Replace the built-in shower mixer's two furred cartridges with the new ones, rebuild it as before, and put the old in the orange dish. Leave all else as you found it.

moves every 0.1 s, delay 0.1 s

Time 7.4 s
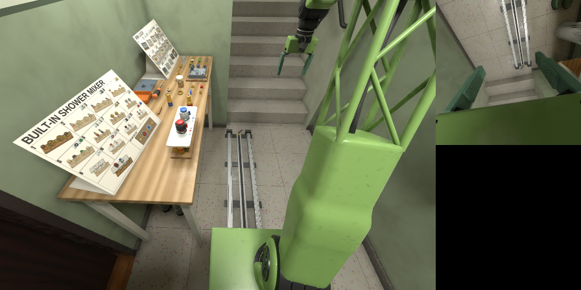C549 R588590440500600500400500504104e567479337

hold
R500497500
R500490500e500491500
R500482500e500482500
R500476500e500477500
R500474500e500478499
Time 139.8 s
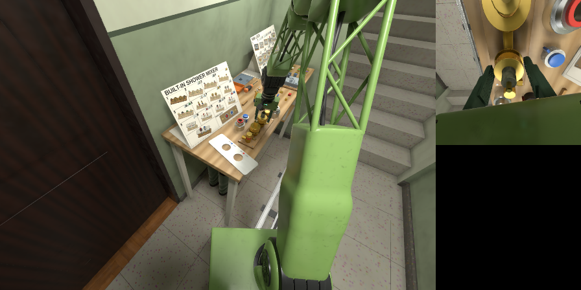C549 R564648425500600500414500552058e559491358

R500500500500541500500
R500500500500541500500
R500500500500541500500
R500500500500541500500
R500500500500541500500
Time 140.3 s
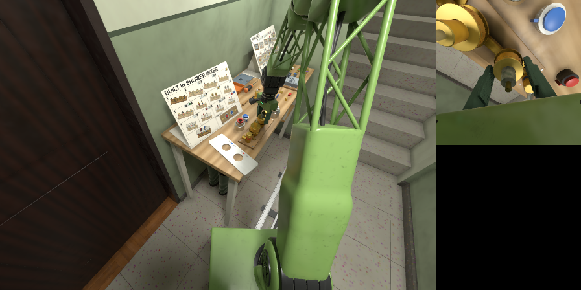C549 R564648425500600500474500597058e559491358

R500500500500541500500
R500500499500541500500
R500500499500541500500
R500500500500541500500
R500500501500541500500
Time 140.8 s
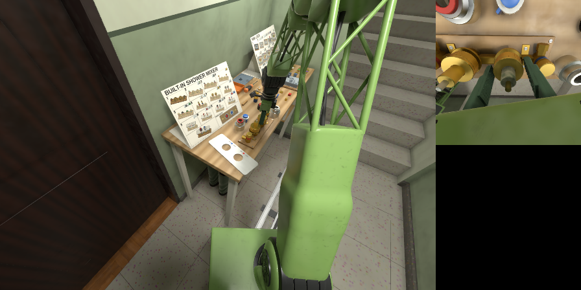C549 R564648425500600500548500588058e559491358

R500500500500541500500
R500500500500541500500
R500500500500541500500
R500500500500537499500
R500500500500522499500
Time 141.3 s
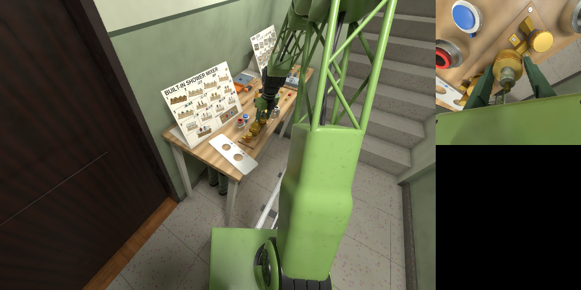C549 R564648425500600500595500531058e559491358

R499500500500508500500
R500500500
hold
R500500500500499500460
R500500500500499500460
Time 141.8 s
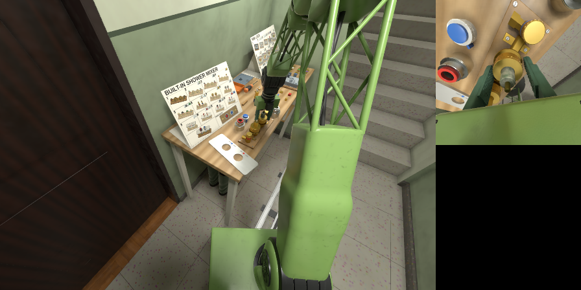C549 R564648425500600500598500518058e559491358

R500500500500500500460
R501499500500500500460
R501499500500496500490
R501499500500482500490
R501499500500467500490
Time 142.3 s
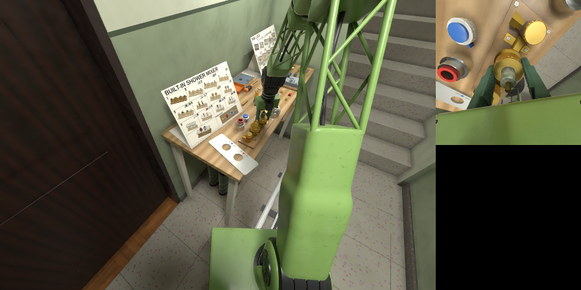C549 R564648425500600500598500521049e559491358

R501499500500459500500
R500499500500458500500
R500499500500458500500
R501499500500458500500
R501499500500459500500
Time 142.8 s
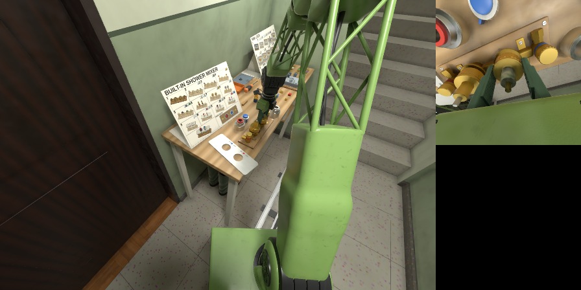C549 R564648425500600500556500583049e559491358

R500499500500459500500
R500499500500459500500
R500499500500459500500
R500499500500459500500
R500499500500459500500
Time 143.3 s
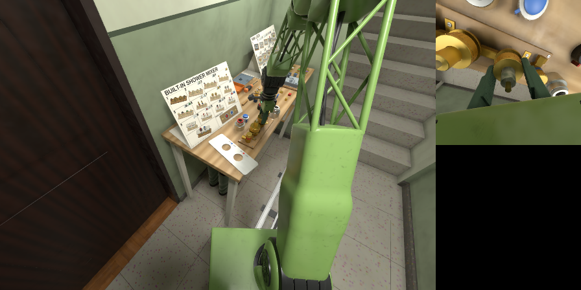C549 R564648425500600500483500599049e559491358

R500499499500459500500
R500499499500459500500
R500499499500459500500
R500499499500459500500
R500499499500459500500
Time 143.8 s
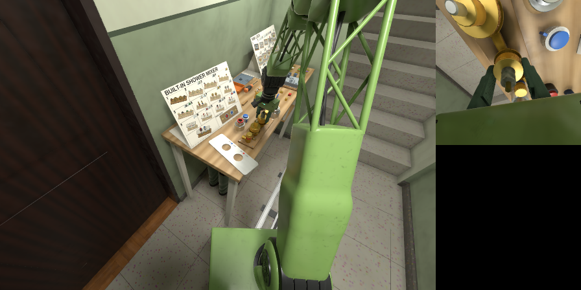C549 R564648425500600500420500560049e559491358

R501499499500459500500
R501499499500459500500
R501499499500459500500
R501499499500459500500
R501499499500459500500
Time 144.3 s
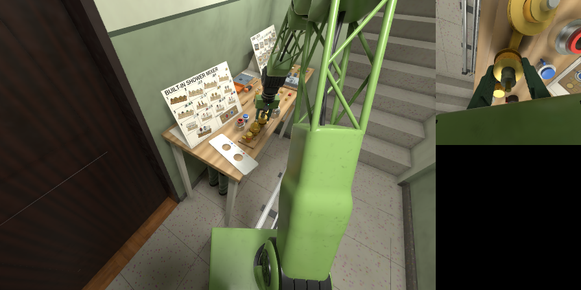C549 R564648425500600500401500488049e559491358

R501499499500459500500
R501499499500459500500
R501499499500459500500
R501499499500459499500
R501499499500458499500
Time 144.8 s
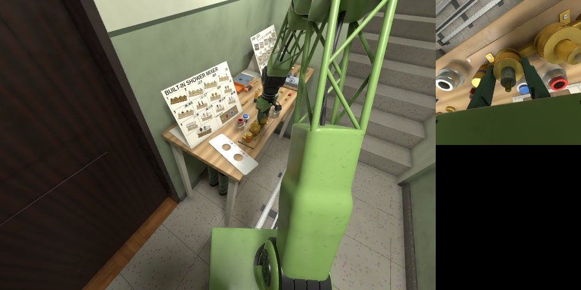C549 R563648425500600500436500423049e559491358

R502499499500458499500
R502499499500459499500
R502499499500459499500
R501499500500459499500
R501499500500459499500
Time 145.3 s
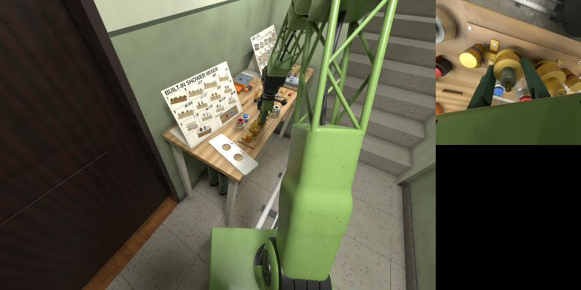C549 R563648425500600500508500400049e559491358

R501499500500459500500
R501499500500459500500
R501499500500459500500
R501499500500459500500
R501499500500459500500
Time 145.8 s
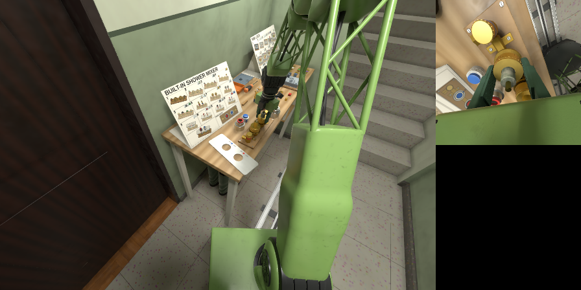C549 R563648425500600500574500433049e559491358

R501499500500465500500
R501499500500481500500
hold
hold
R500500500500500500500
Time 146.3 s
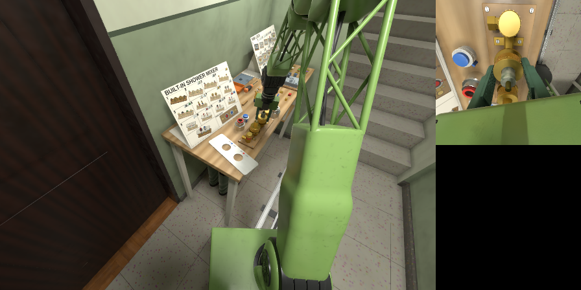C549 R563648425500600500594500467049e559491358

hold
hold
hold
R500500500500500500510
R500500500500500500509
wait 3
R501500500500510500500
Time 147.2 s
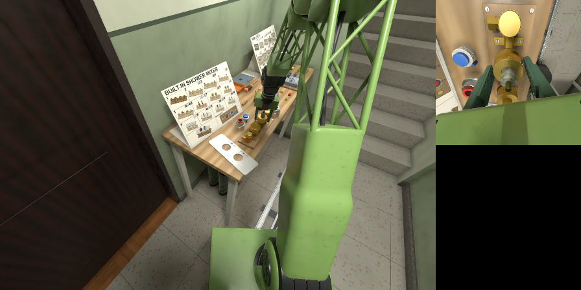C549 R563648425500600500594500467058e559491358

R501500500500526500500
R501500500500537500500
R500500500500540500500
R500499500500541500500
R500499500500541500500
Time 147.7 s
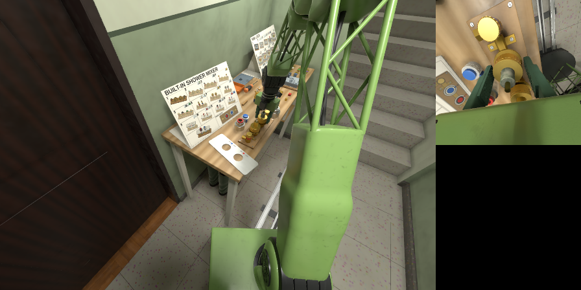C549 R564648425500600500563500423058e559491358

R500500500500541500500
R500501500500541500500
R500500500500541500500
R500500500500541500500
R500500500500541500500
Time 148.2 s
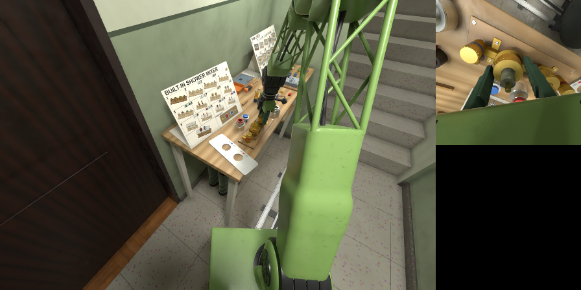C549 R564648425500600500492500400058e559491358

R500500500500541500500
R500500500500541500500
R500500500500541500500
R500500500500541500500
R500499500500541500500
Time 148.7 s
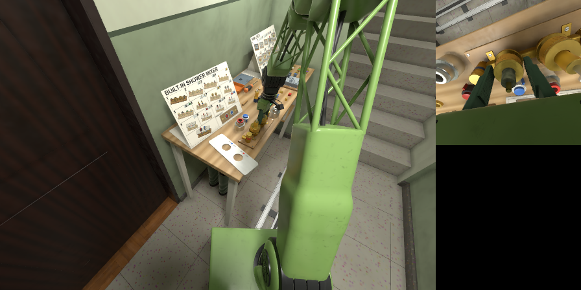C549 R564648425500600500426500433058e559490358

R500500500500541500500
R500500500500541500500
R500500500500541500500
R500500500500541500500
R500500500500540500500
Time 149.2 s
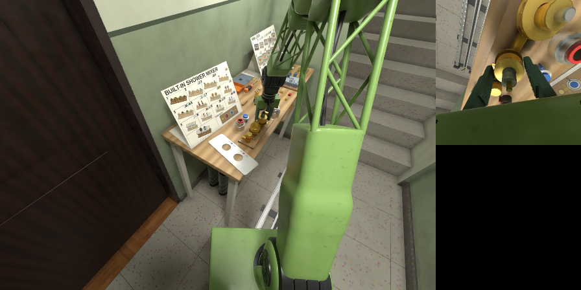C549 R564648425500600500400500503058e559490358

R500500500500540500500
R500500500500541501500
R500500500500541501500
R500500500500541500500
R500500500500541500500
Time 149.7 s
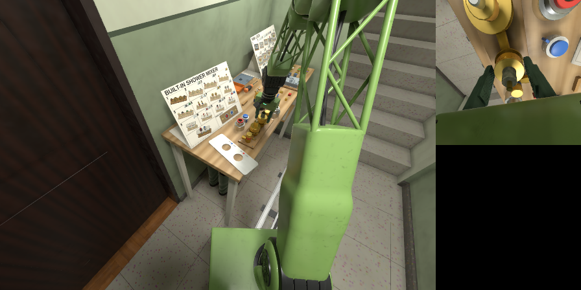C549 R564648425500600500429500571058e559491358

R500500500500541500500
R500500500500541500500
R499500500500541500500
R500500500500541500500
R500500500500541500500
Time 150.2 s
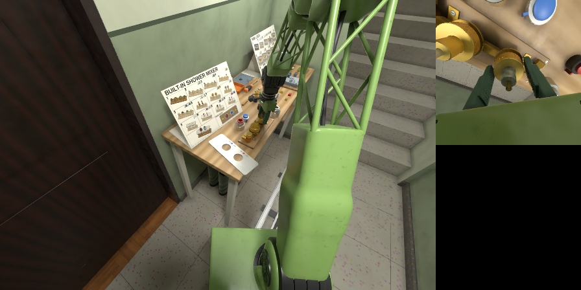C549 R564648425500600500498500600058e559491358

R500500500500541500500
R500500500500541500500
R500500500500541500500
R500500500500541500500
R500500500500541500500
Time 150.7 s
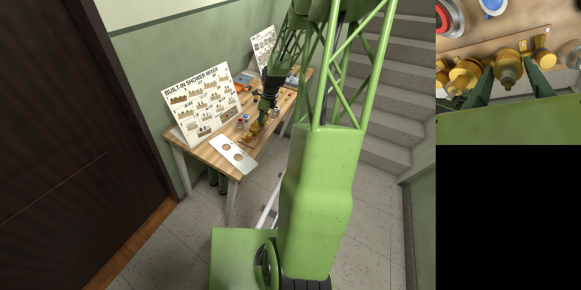C549 R564648425500600500568500574058e559491358

R500500500500541500500
R500500500500540500500
R500500500500529500500
R500500500500513500500
hold
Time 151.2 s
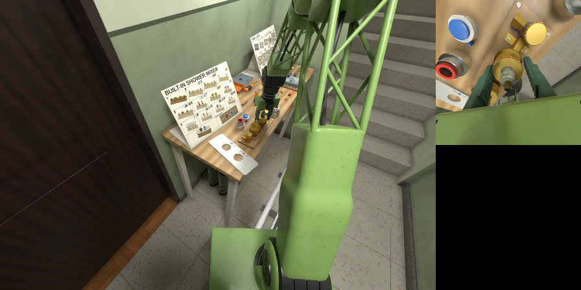C549 R564648425500600500598500519058e559491358

hold
R500500500500499500460
R500500500500500500460
R500500500500500500460
R501500500500500500490
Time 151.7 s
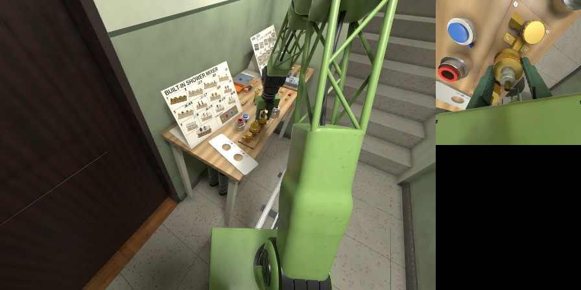C549 R564648425500600500598500518050e559491358

R501499500500495500490
R501499500500480500490
R500499500500465500500
R500499500500459500500
R500499500500458500500
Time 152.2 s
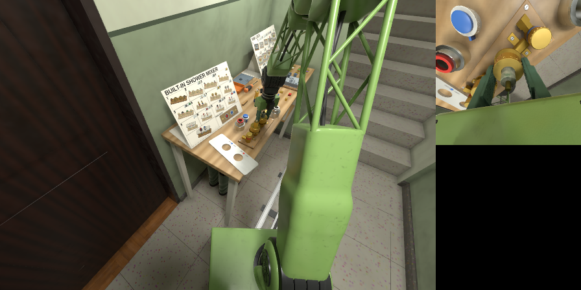C549 R564648425500600500586500551050e559491358

R501499500500459500500
R500499500500459500500
R500499500500459500500
R500499500500459500500
R500499500500459500500
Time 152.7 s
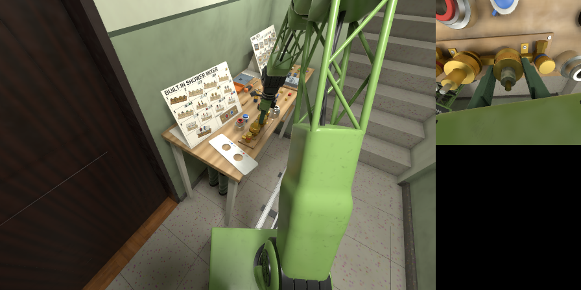C549 R564648425500600500527500596050e559491358

R500499500500459500500
R500499500500459500500
R500499500500459500500
R500499499500459500500
R500499499500459500500
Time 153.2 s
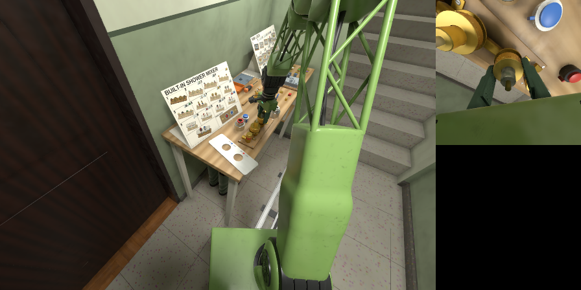C549 R564648425500600500453500588050e559491358

R500499499500459500500
R500499499500459500500
R500499499500459500500
R500499499500459500500
R500499499500459500500
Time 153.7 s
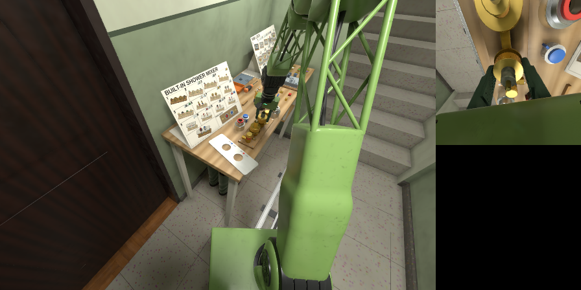C549 R564648425500600500405500532050e559491358

R501499499500459500500
R501499499500459500500
R501499499500459500500
R501499499500459500500
R501499499500459500500
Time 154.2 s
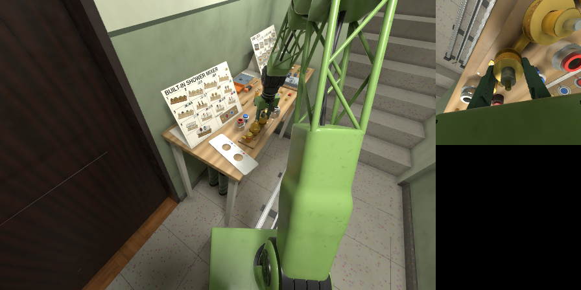C549 R563648425500600500409500458050e559491358

R501499499500458500500
R501499499500458500500
R501499499500459500500
R502499499500459500500
R502500499500459500500
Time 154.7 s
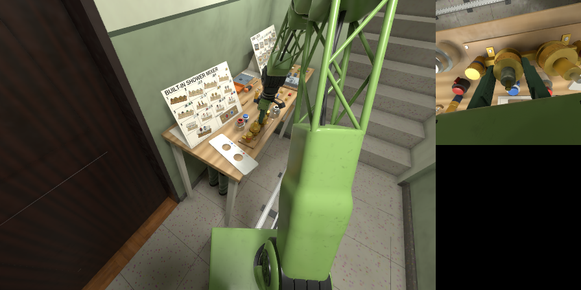C549 R563648425500600500464500407050e559490358

R502500499500459499500
R502500500500459499500
R502500500500459499500
R502500500500459500500
R502500500500459500500
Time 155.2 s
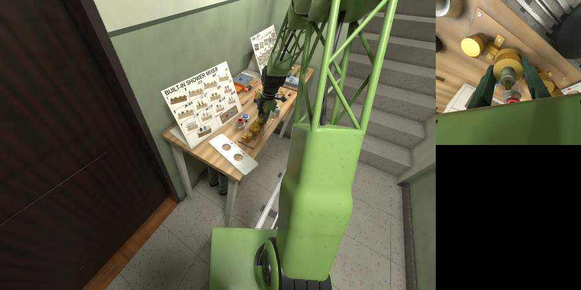C549 R563648425500600500538500408049e559490358

R502500500500459499500
R502500500501459499500
R501500500501459500500
R501500500500467500500
R501500500500482500500
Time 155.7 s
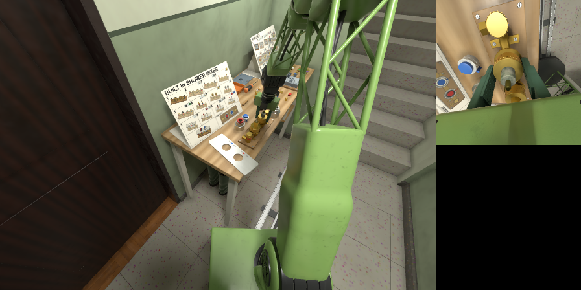C549 R563648425500600500591500458049e559490358

hold
hold
R501500500500501500510
R501500500500501500508
hold
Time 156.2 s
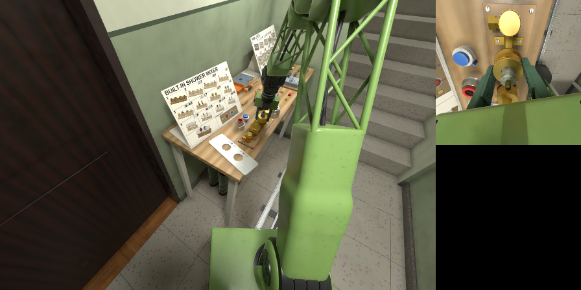C549 R564648425500600500594500467058e559490357

hold
R500500500500502500500
R500500500500515500500
R500500500500531500500
R500500500500539500500
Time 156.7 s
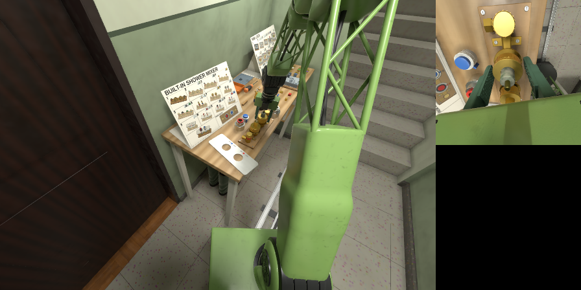C549 R564648425500600500585500447058e559490357

R500500500500541500500
R500500500500541500500
R500500500500541500500
R500500500500541500500
R500500500500541500500
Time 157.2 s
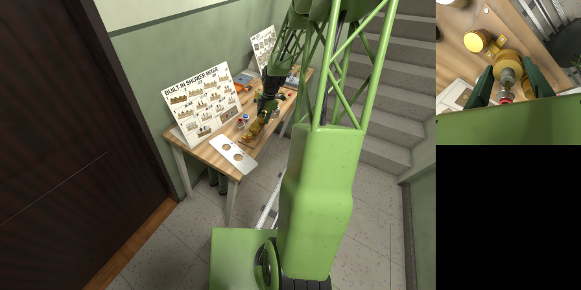C549 R564648425500600500524500403058e559490357

R500500500500540500500
R500500501500540500500
R500500501500541500500
R500500500500541500500
R500500499500541500500
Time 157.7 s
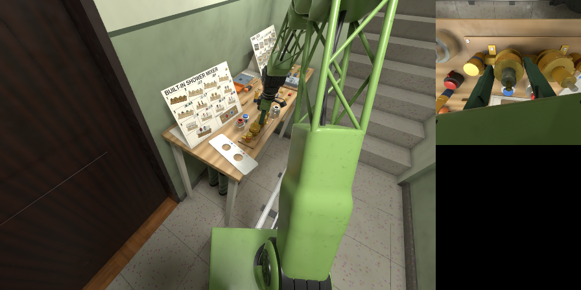C549 R564648425500600500451500413058e559490357

R500500500500537500500
R500500500500522500500
R500500500500508500500
hold
hold
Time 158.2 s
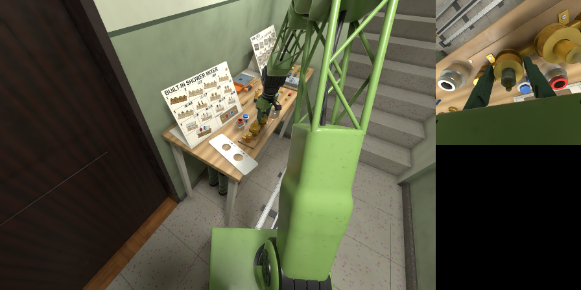C549 R564648425500600500424500435058e559490357

R500500500500499500460
R500500500500499500460
R500500500500500500460
R500500500500500500460
R500499500500500500490
R500499500500500500490
